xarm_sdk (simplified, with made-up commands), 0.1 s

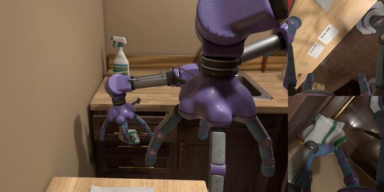R 737 -196 814, -11 -8 -99, -11 99 -7, 0, tips 0 -14 177, 115 0 177, 3 6 180, -116 0 177. L 444 406 1149, 0 0 -100, 0 -100 0, 195, tips 0 110 179, 110 0 179, 0 -110 179, -110 0 179. Camera 510 821 1456, 13 -91 -39, -99 -14 0
right.set_servo_cartesian([737.0, -196.4, 813.5, -176.0, -7.0, -174.3])
right.set_gripper_position(0)
right.move_thumb(0.0, -14.1, 177.0)
right.move_index(115.4, 0.0, 176.6)
right.move_middle(2.7, 5.6, 180.5)
right.move_ring(-115.5, 0.0, 176.6)
left.set_servo_cartesian([444.0, 405.7, 1148.6, 180.0, 0.0, 0.0])
left.set_gripper_position(850)
left.move_thumb(0.0, 109.8, 178.8)
left.move_index(109.9, 0.0, 178.8)
left.move_middle(0.0, -109.9, 178.8)
left.move_ring(-109.9, 0.0, 178.8)

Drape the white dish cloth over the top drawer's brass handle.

right.set_servo_cartesian([737.7, -201.3, 817.5, -176.0, -7.0, -174.3])
right.set_gripper_position(1)
right.move_thumb(0.0, 10.6, 160.4)
right.move_index(116.1, 0.0, 176.9)
right.move_middle(0.3, -36.0, 146.4)
right.move_ring(-115.2, 0.0, 176.8)
